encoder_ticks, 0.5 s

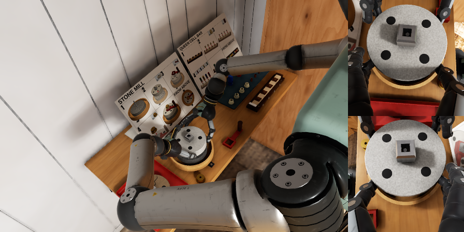R joints 45 31 -59 76 -62 -6 114, 557 -59 96, 5 59 -80, 100 -3 4, 107, tips 0 -61 144, 23 78 145, 0 64 145, -23 78 145. L joints 62 33 -91 78 -44 8 128, 559 45 97, 3 -60 -80, -100 0 -4, 109, tips 0 62 144, 23 -81 144, 0 -64 145, -23 -78 145. Torso joints 906. Base. Camera 72 479 1038, 50 -44 -74, -75 -65 -13
2556,2405,1377,2916,1347,1981,3348,107,0,-61,144,23,78,145,0,64,145,-23,78,145,2758,2428,1015,2939,1553,2142,3506,109,0,62,144,23,-81,144,0,-64,145,-23,-78,145,906,0,0,2048

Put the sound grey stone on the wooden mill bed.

2544,2385,1370,2889,1376,1988,3321,92,0,-29,143,23,78,145,0,15,143,-23,78,145,2739,2404,1015,2911,1576,2147,3488,94,0,42,146,23,-80,144,0,-34,147,-23,-78,145,906,0,0,2048
